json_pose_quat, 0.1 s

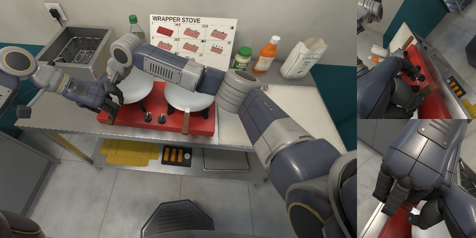R 510 185 189, -2 -3 -100, 26 97 -3, 40, tips 15 19 124, 24 74 125, 6 74 125, -10 40 66, -21 39 59. L 452 202 210, 19 -9 -98, 27 96 -3, 36, tips 15 -21 124, 24 -72 126, 6 -72 125, -10 -40 66, -22 -39 59. Base. Head -7 57. Camera 104 -6 665, 53 -7 -84, -12 -99 0
{"right": {"position": [0.510, 0.185, 0.189], "rotation": [0.006, -0.130, -0.991, 0.016], "gripper": 0.040, "thumb": [0.015, 0.019, 0.124], "index": [0.024, 0.074, 0.125], "middle": [0.006, 0.074, 0.125], "ring": [-0.010, 0.040, 0.066], "little": [-0.021, 0.039, 0.059]}, "left": {"position": [0.452, 0.202, 0.210], "rotation": [0.101, 0.132, 0.986, -0.031], "gripper": 0.036, "thumb": [0.015, -0.021, 0.124], "index": [0.024, -0.072, 0.126], "middle": [0.006, -0.072, 0.125], "ring": [-0.010, -0.040, 0.066], "little": [-0.022, -0.039, 0.059]}, "base": [0.000, 0.000, 0.000], "head": [-0.121, 0.999]}

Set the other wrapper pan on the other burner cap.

{"right": {"position": [0.509, 0.185, 0.189], "thumb": [0.015, 0.020, 0.124], "index": [0.024, 0.075, 0.125], "middle": [0.006, 0.075, 0.125]}, "left": {"thumb": [0.015, -0.022, 0.124], "index": [0.023, -0.072, 0.126], "middle": [0.007, -0.072, 0.125], "ring": [-0.010, -0.041, 0.065], "little": [-0.021, -0.039, 0.059]}}
